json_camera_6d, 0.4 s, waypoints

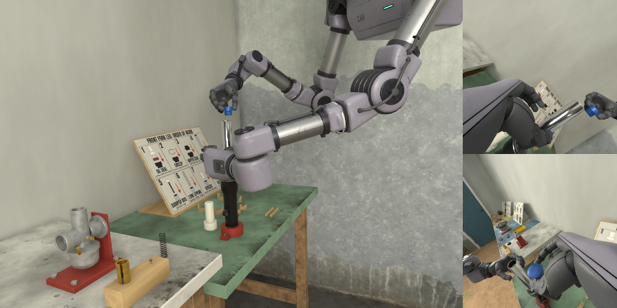R -13 -145 1055, 27 73 -62, -96 21 -17, 14, tips 15 26 124, 22 65 126, 5 45 64, -12 42 56, -28 40 51. L -20 -10 921, 18 -19 97, 98 -2 -18, 44, tips 15 -17 124, 23 -76 125, 5 -76 125, -11 -40 66, -27 -37 59. Base. Camera 415, -6 -98 -18
{"right": {"position": [-0.013, -0.145, 1.055], "rotation": [-0.008, -0.645, -0.765, -0.962, 0.213, -0.170], "gripper": 0.014, "thumb": [0.015, 0.026, 0.124], "index": [0.022, 0.065, 0.126], "middle": [0.005, 0.045, 0.064], "ring": [-0.012, 0.042, 0.056], "little": [-0.028, 0.040, 0.051]}, "left": {"position": [-0.020, -0.010, 0.921], "rotation": [-0.057, -0.982, -0.179, 0.983, -0.024, -0.184], "gripper": 0.044, "thumb": [0.015, -0.017, 0.124], "index": [0.023, -0.076, 0.125], "middle": [0.005, -0.076, 0.125], "ring": [-0.011, -0.040, 0.066], "little": [-0.027, -0.037, 0.059]}, "base": [0.000, 0.000, 0.000]}

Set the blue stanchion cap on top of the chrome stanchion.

{"right": {"position": [-0.042, -0.133, 0.971], "rotation": [0.119, -0.644, -0.756, -0.903, 0.247, -0.352], "gripper": 0.001, "thumb": [0.017, 0.040, 0.121], "index": [0.021, 0.052, 0.121], "middle": [0.005, 0.045, 0.063], "ring": [-0.012, 0.042, 0.056], "little": [-0.027, 0.040, 0.051]}, "left": {"position": [-0.020, -0.010, 0.920], "rotation": [-0.057, -0.982, -0.178, 0.983, -0.024, -0.184], "gripper": 0.044, "thumb": [0.015, -0.017, 0.124], "index": [0.023, -0.076, 0.125], "middle": [0.005, -0.076, 0.125], "ring": [-0.012, -0.040, 0.066], "little": [-0.027, -0.038, 0.059]}, "base": [0.000, 0.000, 0.000]}
